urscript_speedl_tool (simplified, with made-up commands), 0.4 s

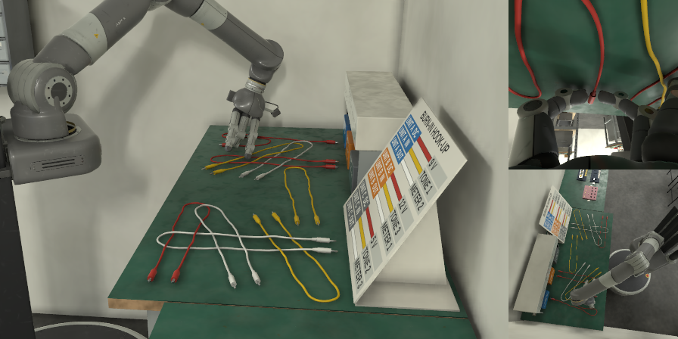R -67 553 1694, -38 92 -12, 16 -7 -99, 16, tips 0 -21 158, 30 124 157, 0 18 160, -30 125 156. Base. Camera 560, 0 35 94, 100 0 0

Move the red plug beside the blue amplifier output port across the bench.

speedl(in_tool([-0.034, 0.001, 0.003, 0.00, 0.00, 0.00]), a=5)
rq_move(229)
set_thumb([0.000, 0.002, -0.001])
set_index([0.000, 0.000, 0.000])
set_middle([0.000, 0.000, 0.000])
set_ring([0.000, 0.000, 0.000])
set_base([0.000, 0.000, 0.000])
